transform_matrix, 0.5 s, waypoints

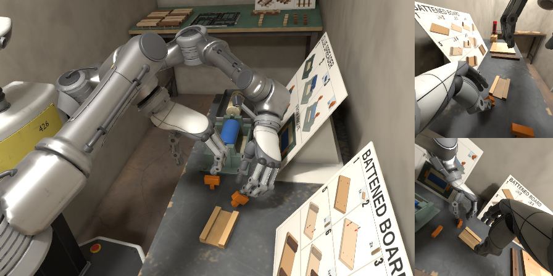R 559 12 184, 0 0 -100, 100 8 0, 61, tips 12 12 134, 25 89 136, 6 89 136, -11 90 131. L 637 81 66, -43 -39 -82, -57 82 -8, 30, tips 15 -27 134, 25 -73 135, 6 -74 136, -11 -74 131. Camera 774 -473 611, -30 76 -58, 95 30 -9
right matrix: -0.077 0.997 0.002 0.559 0.997 0.077 0.000 0.012 0.000 0.002 -1.000 0.184; gripper: 0.061; thumb: 0.012 0.012 0.134; index: 0.025 0.089 0.136; middle: 0.006 0.089 0.136; ring: -0.011 0.090 0.131
left matrix: -0.696 -0.573 -0.432 0.637 -0.431 0.815 -0.386 0.081 0.573 -0.083 -0.815 0.066; gripper: 0.030; thumb: 0.015 -0.027 0.134; index: 0.025 -0.073 0.135; middle: 0.006 -0.074 0.136; ring: -0.011 -0.074 0.131

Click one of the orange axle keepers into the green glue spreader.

right matrix: -0.077 0.997 0.002 0.559 0.997 0.077 0.000 0.012 0.000 0.002 -1.000 0.183; thumb: 0.012 0.011 0.134
left matrix: -0.696 -0.572 -0.434 0.636 -0.422 0.815 -0.398 0.080 0.581 -0.094 -0.809 0.045; thumb: 0.015 -0.028 0.134; index: 0.025 -0.075 0.135; middle: 0.007 -0.074 0.135
